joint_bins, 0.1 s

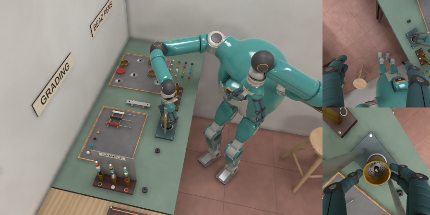R joints 91 57 -66 103 87 -90 -23, 489 -151 82, 0 0 -100, 2 100 0, 60, tips 0 -39 146, 12 38 147, -12 37 147. L joints 143 72 -80 87 -56 115 -36, 431 218 444, 0 0 -100, 0 -100 0, 126, tips 0 75 145, 12 -74 147, -12 -74 147. Torso joints 434. Base. Camera 1127 515 1222, -44 -49 -75, -76 65 2

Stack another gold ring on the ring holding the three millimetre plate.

128 128 128 128 128 128 128 130 128 128 128 128 128 128 128 128 128 128 128 128 128 128 128 128 255 128 128 128 128 128 128 128 128 128 128 128 128 128
